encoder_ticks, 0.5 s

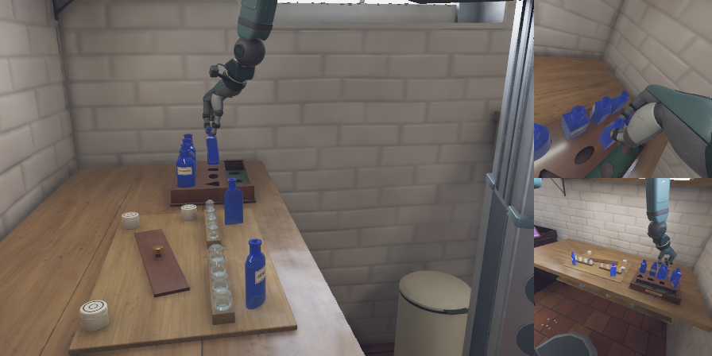R joints 24 74 88 -20 18, 620 -226 960, 12 15 -98, 78 -63 -1, 7, tips 15 30 124, 16 60 125, 7 44 72. Torso joints 947. Camera 145 840 1159, 28 -92 -28, -96 -29 0
2325,2889,3052,1817,2256,7,15,30,124,16,60,125,7,44,72,947

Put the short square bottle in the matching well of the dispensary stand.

2336,2933,2972,1851,2236,4,16,31,124,16,58,125,7,44,72,947
